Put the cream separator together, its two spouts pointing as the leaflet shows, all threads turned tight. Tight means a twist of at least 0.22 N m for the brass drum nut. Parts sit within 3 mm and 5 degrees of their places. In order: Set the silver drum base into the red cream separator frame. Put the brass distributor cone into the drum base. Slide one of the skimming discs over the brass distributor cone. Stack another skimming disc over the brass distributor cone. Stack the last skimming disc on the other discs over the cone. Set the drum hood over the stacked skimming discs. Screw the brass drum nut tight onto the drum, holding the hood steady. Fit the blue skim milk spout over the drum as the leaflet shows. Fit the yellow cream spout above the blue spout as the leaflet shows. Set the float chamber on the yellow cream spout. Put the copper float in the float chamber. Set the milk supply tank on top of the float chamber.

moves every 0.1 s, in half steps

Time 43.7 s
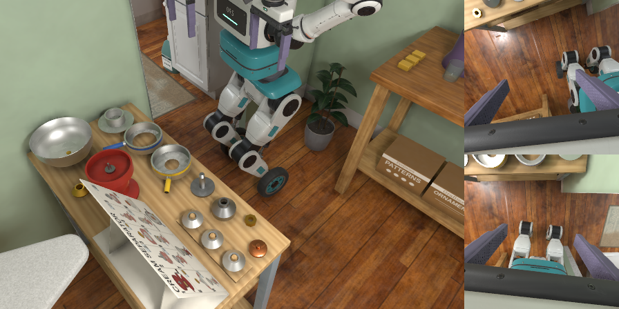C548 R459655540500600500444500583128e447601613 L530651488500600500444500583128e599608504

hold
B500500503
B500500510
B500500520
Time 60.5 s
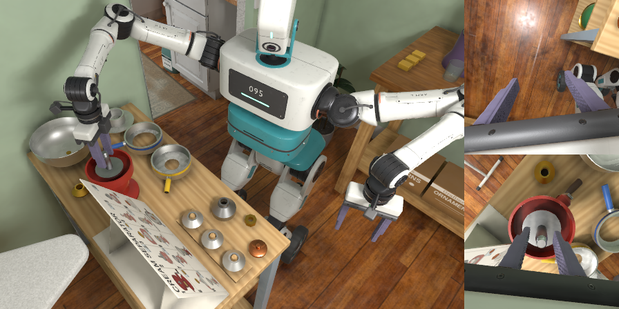C548 R408703427500600500516500599052e417630502 L592715373500600500407500537088e651629415

R482440501500502500500e510478497
R465466501500504500500e507488494
R449498504500506500500e500504492
R433532506502508499500
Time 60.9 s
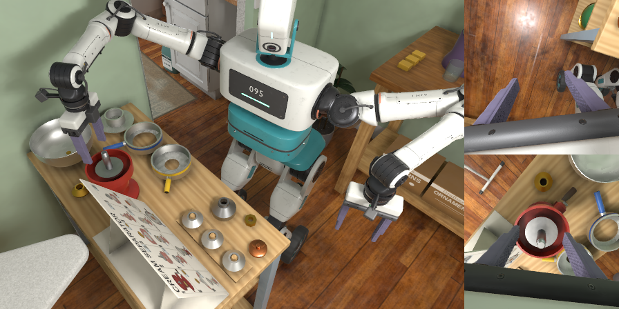C548 R400696428500600500519500598084e418628501 L592715373500600500407500537088e651629415

R423556507500508500500
R425574506500508500500e480554489
R433582504501508502500
R445594505501506502500
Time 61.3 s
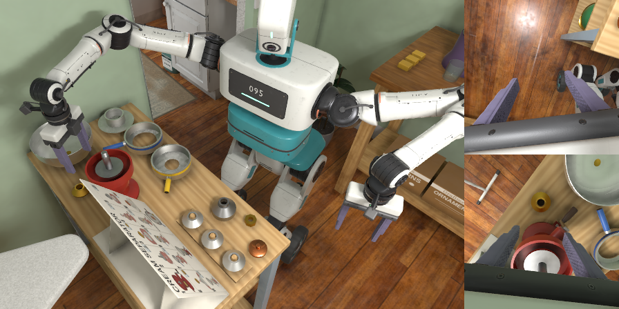C548 R384711429501600501525499597084e414638497 L592715373500600500407500537088e651629415

R459600501499504502500
R467602501499504502500
R471596502
R482576501498502501500
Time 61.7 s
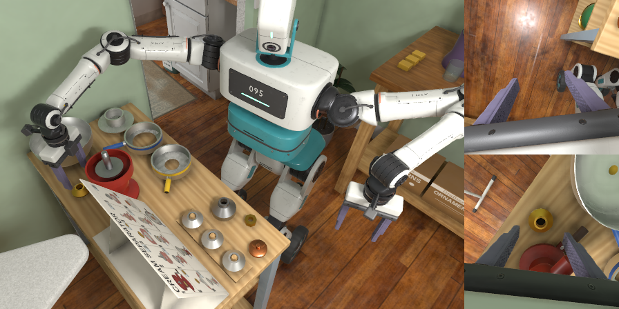C548 R376733430500600501528499596084e413649493 L592715373500600500407500537088e651629415

R490552501
R496526499
hold
R500500500501500502500
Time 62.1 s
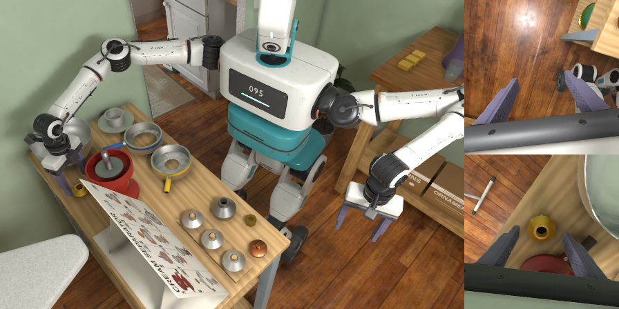C548 R375740430500600500528500596084e413653492 L592715373500600500407500537088e651629415

hold
R500502500
R500520500
R500538500
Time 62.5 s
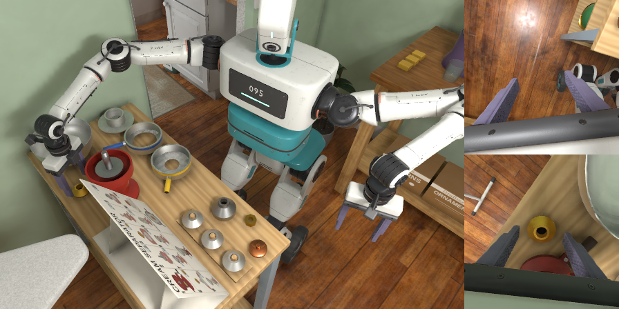C548 R375742430500600500528500596084e413654492 L592715373500600500407500537088e651629415

R500538500
R500528500
R500516500
hold
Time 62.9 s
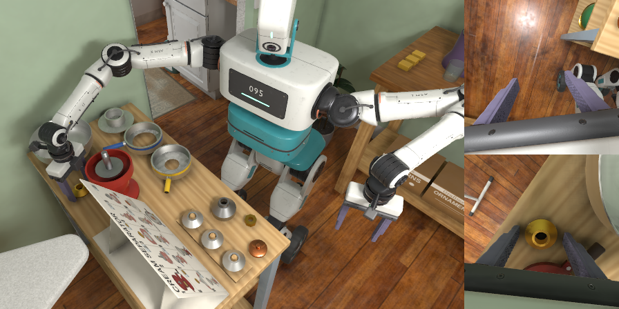C548 R375749430500600500528500596084e413657491 L592715373500600500407500537088e651629415

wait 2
R500500500500500500460
R500500500500500500460
R500500500500500500460
hold
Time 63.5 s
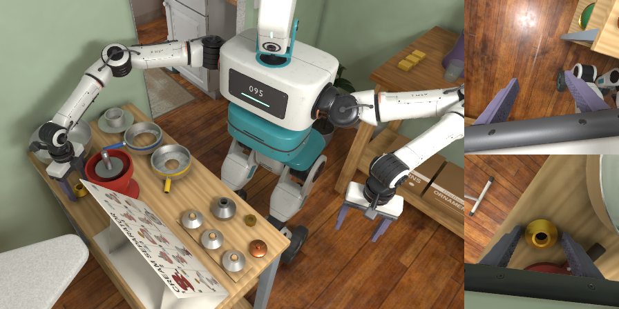C548 R375749430500600500528500596067e413657491 L592715373500600500407500537088e651629415

R500500500500500500460
R500500500500500500460
R500500500500500500490
R500500500500500500490
R500500500500500500490
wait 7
R500478500e501482504
R502452499500502500500e500470508
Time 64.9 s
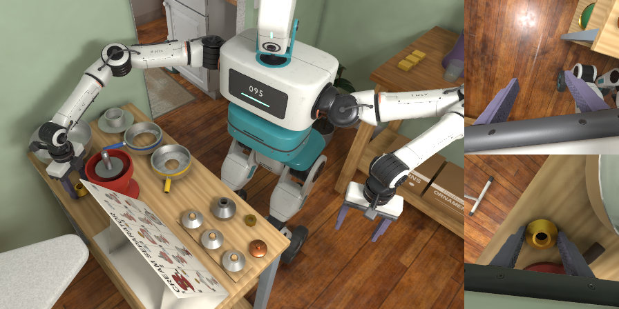C548 R375747430500600500528500596061e413656491 L591715373500600500407500537088e651629415

R504426499e501460512
R506410500500504500500
R510402499499508498500
R514400498501510498500
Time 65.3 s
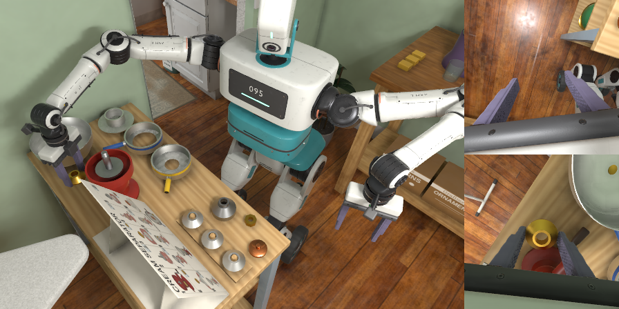C548 R376728430500600499532501595061e413646495 L592715373500600500407500537088e651629415

R516402500502510499500
R520404498500512500500
R527414499500518500500
R537428498502524499500
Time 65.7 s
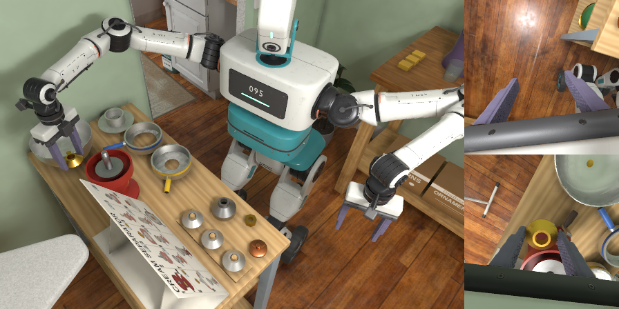C548 R380709430500600500540501592061e415637497 L592715373500600500407500537088e651629415

R543444496502528499500e512462507
R546454495500532500500
R549460497499534498500
R549466497499534498500
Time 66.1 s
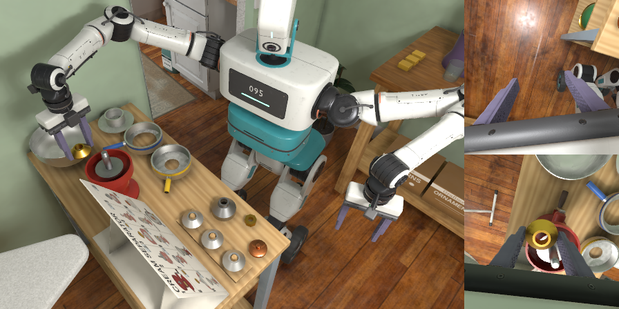C548 R391696429499600500562500578061e417630499 L592715373500600500407500537088e651629415

R549472497500534500500
R551476496500532500500
R549484497499532498500
R545494496499532498500
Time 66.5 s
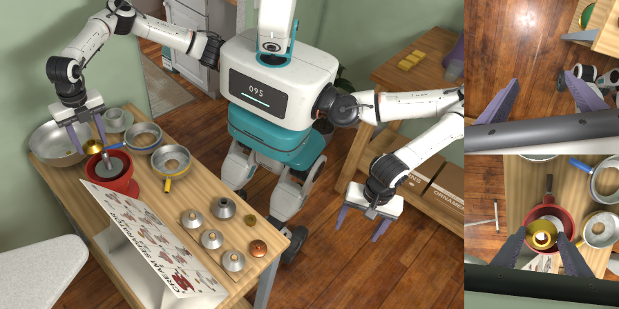C548 R402691428499600500580500560061e418626501 L592715373500600500407500537088e651629415

R536506496500524500500
R527514499500516500500
R512510499499510498500
hold
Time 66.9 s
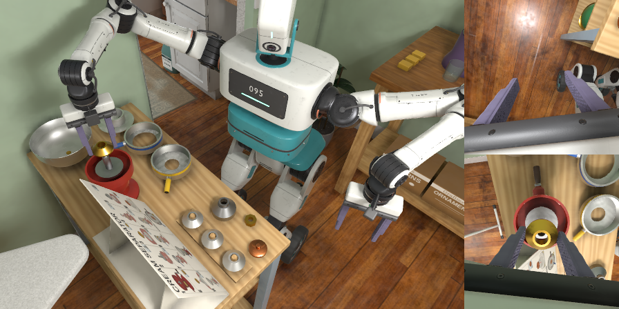C548 R408693427500600500588500548061e419625502 L592715373500600500407500537088e651629415

R500500500
hold
R500502500
R500518500
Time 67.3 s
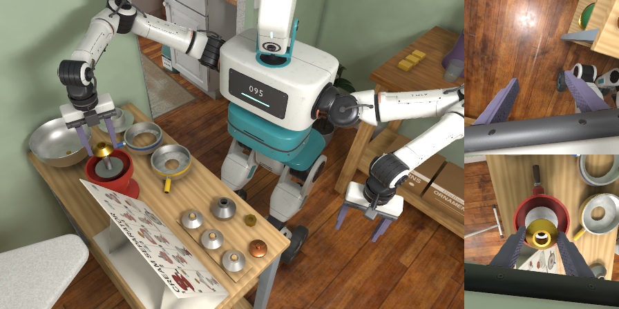C548 R408693427500600500588500548061e419626502 L592715373500600500407500537088e651629415

R500536500
R500548500
R500554500500498500500
R500556500
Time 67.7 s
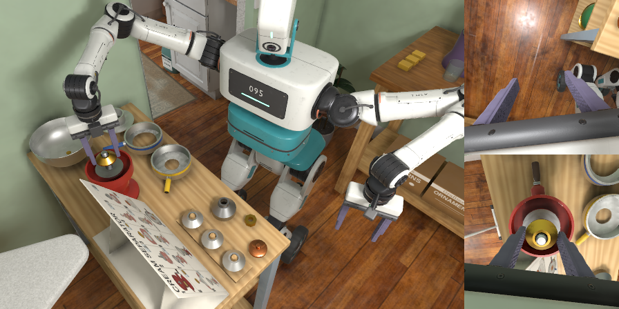C548 R408705427500600500588500548061e417629502 L592715373500600500407500537088e651629415

R500552500e489528499
R500542500
R500528500
R500514500
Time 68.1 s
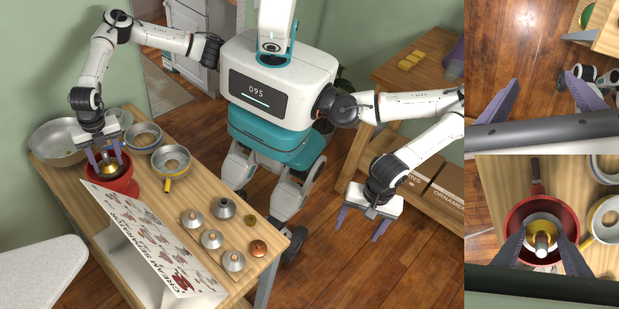C548 R408713427500600500588500548061e415634501 L592715373500600500407500537088e651629415

hold
hold
R500500500500500500517
hold
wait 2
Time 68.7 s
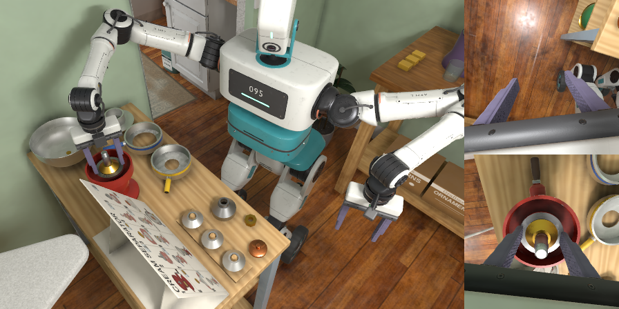C548 R408713427500600500588500548078e415634501 L592715373500600500407500537088e651629415

hold
hold
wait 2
R504476499500502500510
R511450495
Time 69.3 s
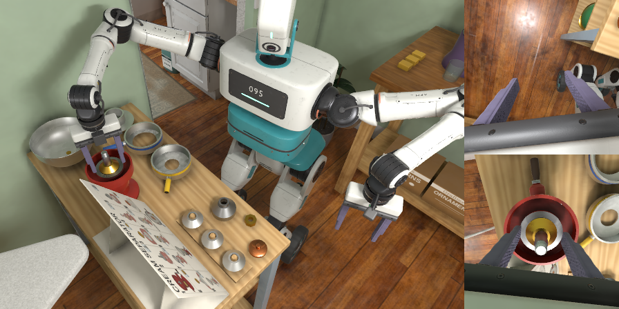C548 R408711427500600500588500548078e415634502 L591715373500600500407500537088e651629415

R524428489500504500500
R534418486502508499500
R541434482502510499500
R546462479500510500500
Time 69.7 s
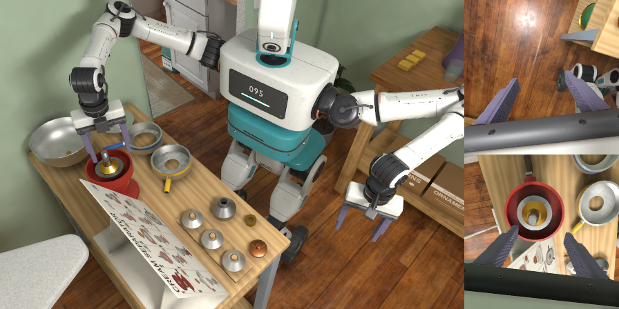C548 R415695424500600500590500543088e418627499 L592715373500600500407500537088e651629415

R558494476500512500500e516478475
R569520471500516500500
R576538466500518500500
R582550465500518500500
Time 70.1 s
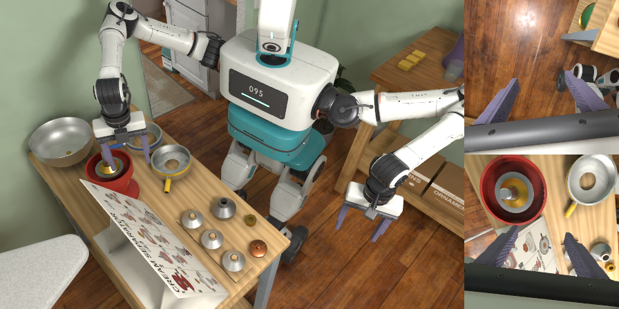C548 R432700417500600500595500530088e422624492 L592715373500600500407500537088e651629415

R583554464500518500500
R581552463499518498500
R581554463498518499500e527500441
R581554463498518501500
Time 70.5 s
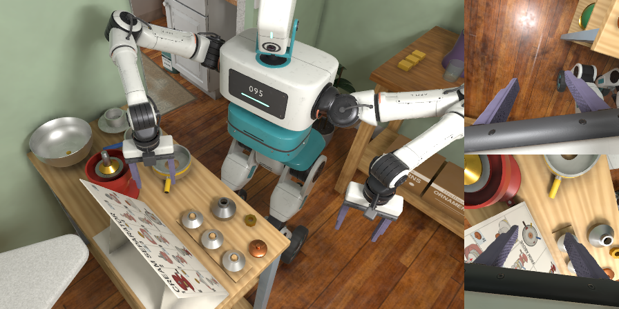C548 R451712408499600500599501517088e427624479 L592715373500600500407500537088e651629415

R583554464500518500500
R582554465499518498500
R578556466498518499500
R572558468498516499500
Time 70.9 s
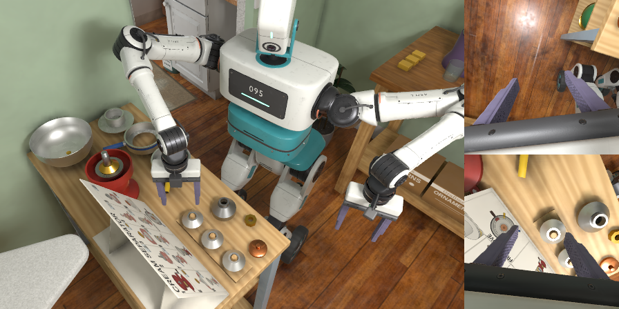C548 R469724401500600501600500503088e435628463 L592715373500600500407500537088e651629415

R552550477498512501500
R529538486498508501500
R515520494
R506504498499500498500
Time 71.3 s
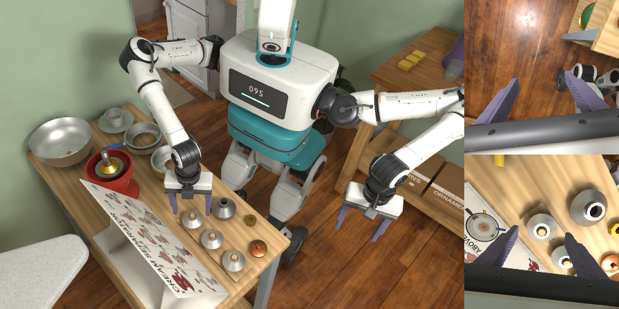C548 R475731398499600500600501497088e440632456 L592715373500600500407500537088e651629415

hold
hold
R498514501
R498528499
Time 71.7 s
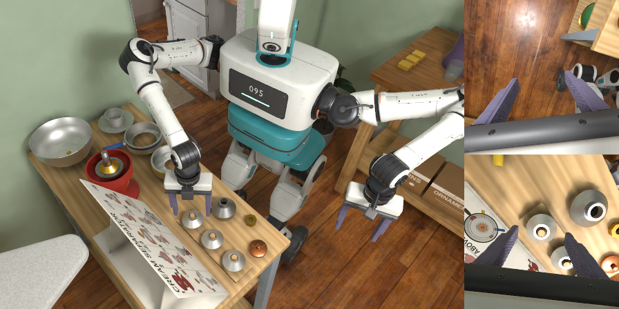C548 R475733398500600500600500498088e440632456 L592715373500600500407500537088e651629415

R499538498
R500540500e507514488
R500534500
R500520500
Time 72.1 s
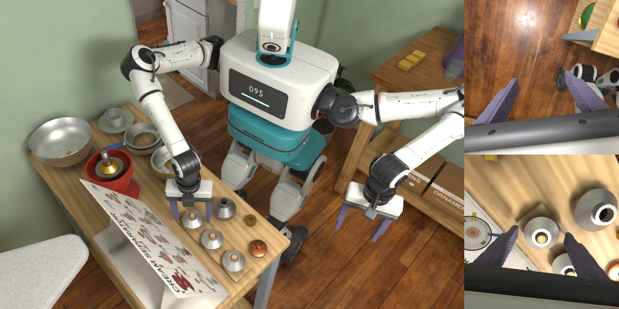C548 R475741398500600500600500498088e441636454 L592715373500600500407500537088e651629415

R500510500
hold
R500500500
hold
R500500500500500500460
R500500500500500500460
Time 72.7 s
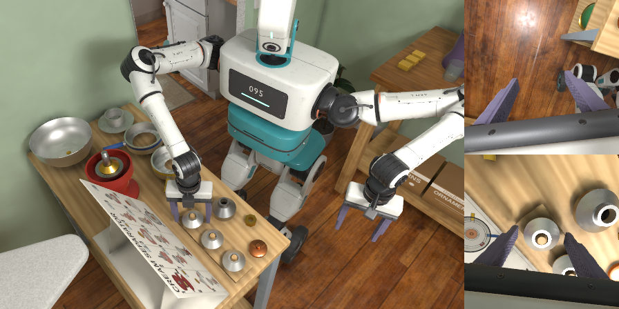C548 R475742398500600500600500498088e441637453 L592715373500600500407500537088e651629415

R500500500500500500460
R500500500500500500460
R500500500500500500490
R500500500500500500490
R500500500500500500490
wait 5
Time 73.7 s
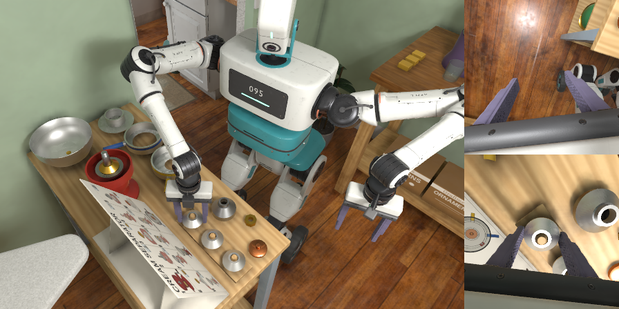C548 R475742398500600500600500498067e441637453 L592715373500600500407500537088e651629415

R498478501
R496454501
R489436505500504500500
R476430511500508500500
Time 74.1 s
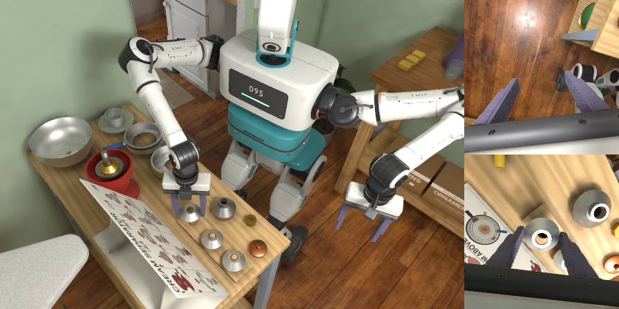C548 R473731399500600500600500496067e440632457 L592715373500600500407500537088e651629415

R458432520500514500500
R439438527502520499500
R430444532502524499500
R424448532500526500500
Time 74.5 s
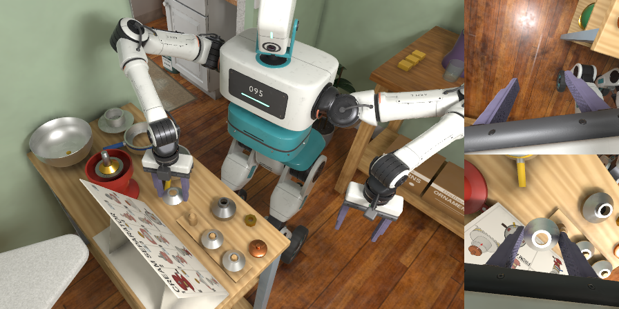C548 R459717405500600499598500480067e433625469 L592715373500600500407500537088e651629415

R424448534500526500500
R422448534502526501500e481476557
R422448534502526501500e486478554
R424448534502526501500
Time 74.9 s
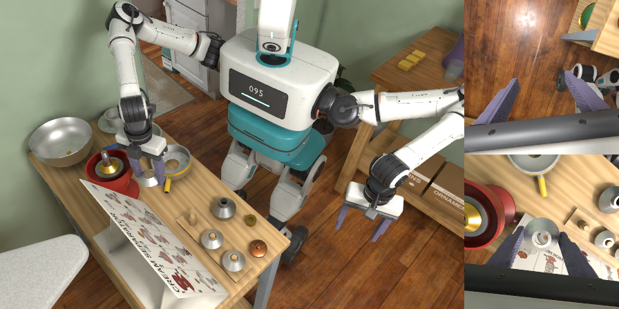C548 R442706412500600500592500460067e427620483 L592715373500600500407500537088e651629415

R424450534500526500500
R422450532500526500500e479508550
R420454535502526501500e479512543
R420460535502528501500e486504539
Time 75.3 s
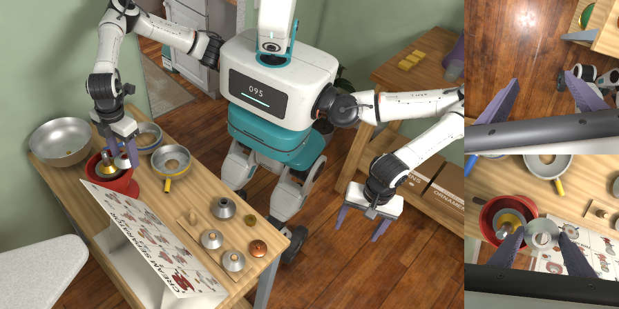C548 R424695420500600500582500442067e423621494 L592715373500600500407500537088e651629415

R422470534501528502500e485512535
R426484533501526502500e482524532
R440502525500520500500
R459512518500512500500
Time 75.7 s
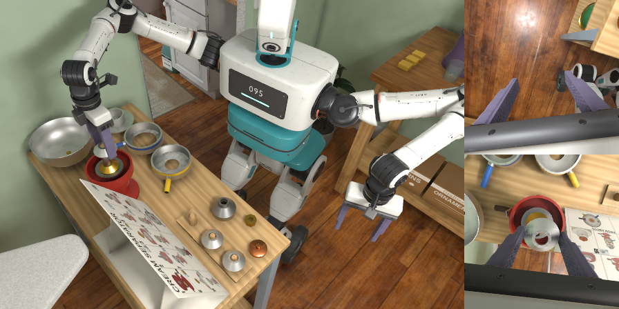C548 R411692426501600500571499430067e419625501 L591715373500600500407500537088e651629415

R480508510501506502500
R494502502
hold
hold
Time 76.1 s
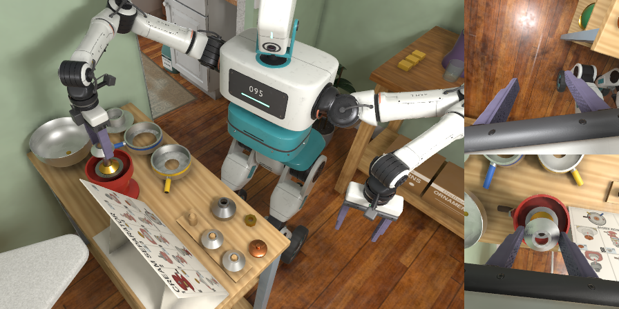C548 R408693427500600500569500428067e419625502 L592715373500600500407500537088e651629415

R500518500
R500536500
R500548500
R500552500
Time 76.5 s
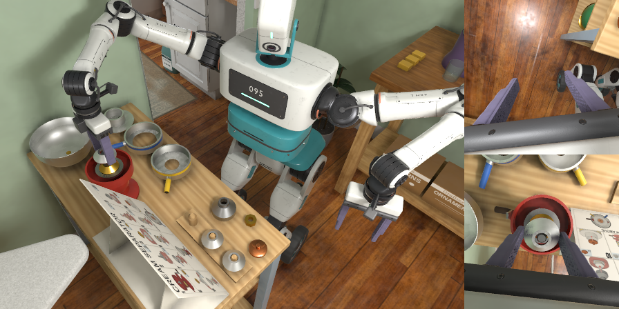C548 R408702427500600500569500428067e418628502 L592715373500600500407500537088e651629415

R499552498
R502550499e487530497
R500540500e487530499
R500528500e494516500
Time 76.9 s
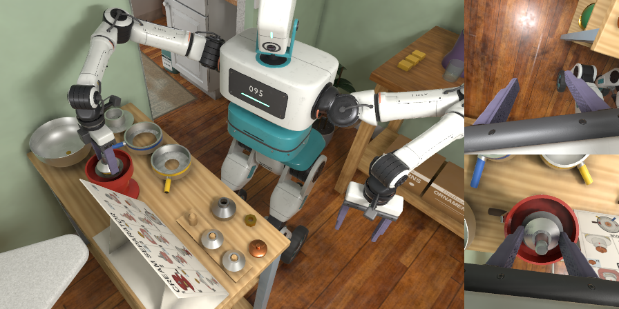C548 R408712427500600500569500428067e415634501 L592715373500600500407500537088e651629415

R500514500
hold
hold
R500502500502500499517
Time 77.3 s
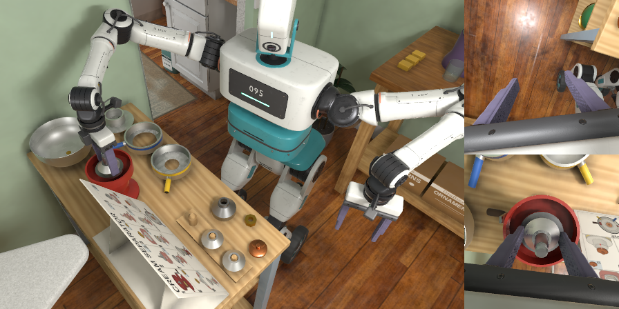C548 R408713427500600500569500428067e415634501 L592715373500600500407500537088e651629415

hold
R500502500500500500500
R500500500
hold
hold
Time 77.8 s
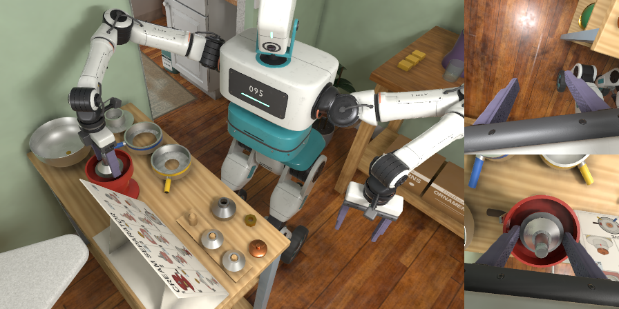C548 R408713427500600500569500428084e415634501 L592715373500600500407500537088e651629415

hold
R504476499500502500504
R509450495
R518428489500504500500
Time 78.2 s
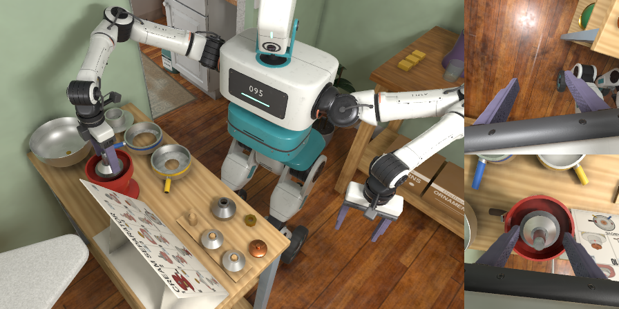C548 R410705427500600500568500427085e416632501 L592715373500600500407500537088e651629415

R527418484500506500500
R534430482500510500500
R542454478500512500500
R554484468502514499500e518478468
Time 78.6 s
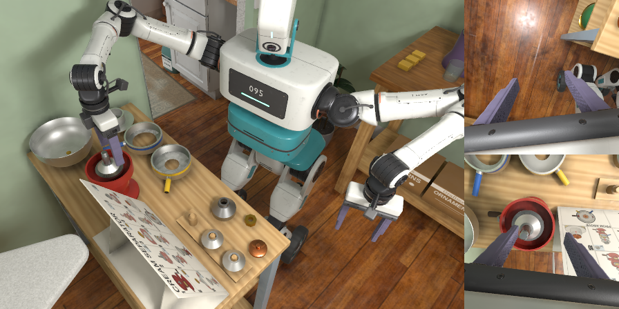C548 R418692422500600500562500421088e419626498 L592715373500600500407500537088e651629415

R568508460502518499500e520480459
R577526458500522500500e520488453
R581536457500522500500e521494448
R581542455499522498500e522498444
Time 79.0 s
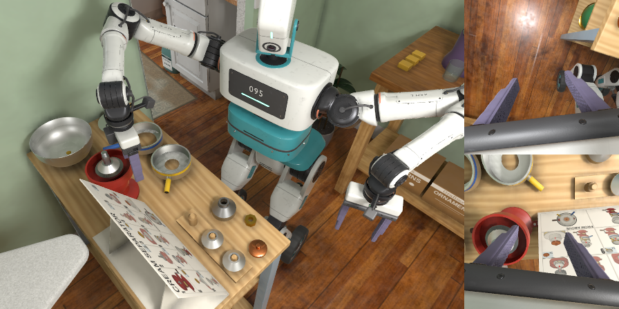C548 R435698412500600501548501412088e424623487 L592715373500600500407500537088e651629415

R582542452498522499500
R581542455498522501500
R581542455500522500500
R583542454499522498500
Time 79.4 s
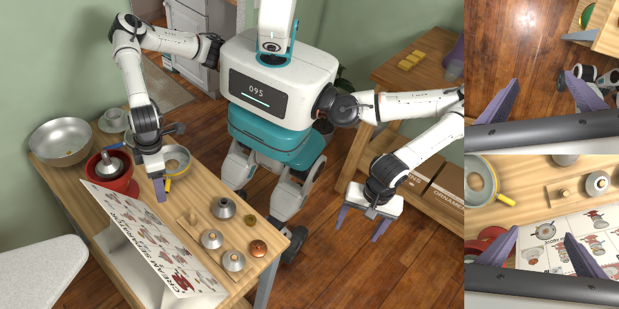C548 R451707403499600501534501406088e431623473 L592715373500600500407500537088e651629415

R583542454499522498500
R581542455498522501500
R581542455498522501500
R581544455498520499500
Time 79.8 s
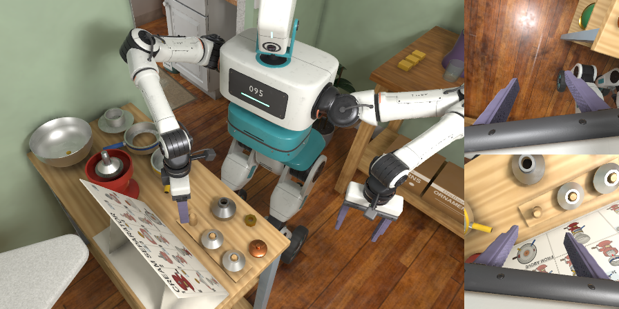C548 R472717392500600501515501401088e441627458 L592715373500600500407500537088e651629415

R579544455498520499500
R577546456500522500500
R572548461500520500500
R552542471498514499500
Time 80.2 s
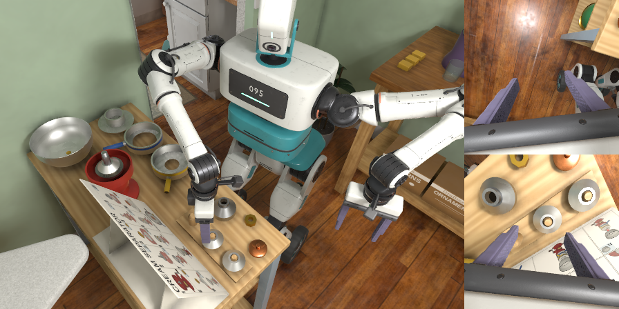C548 R487727383500600501501501400088e455634445 L592715373500600500407500537088e651629415

R530532481498508499500
R514518492
hold
hold
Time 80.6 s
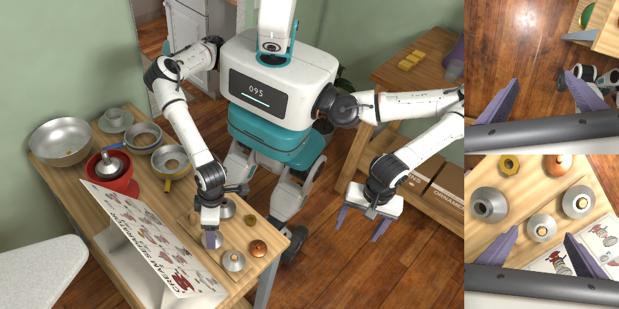C548 R491731381500600500498500400088e458637443 L592715373500600500407500537088e651629415

hold
R499514498
R499528498
R500538500
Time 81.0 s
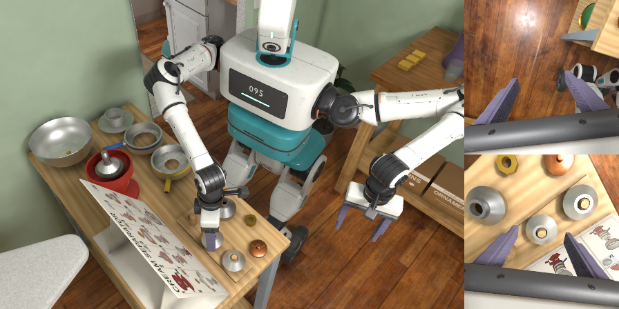C548 R491735381500600500498500400088e458639442 L592715373500600500407500537088e651629415

R498540501
R500534500
R500522500e495520497
Re494514500
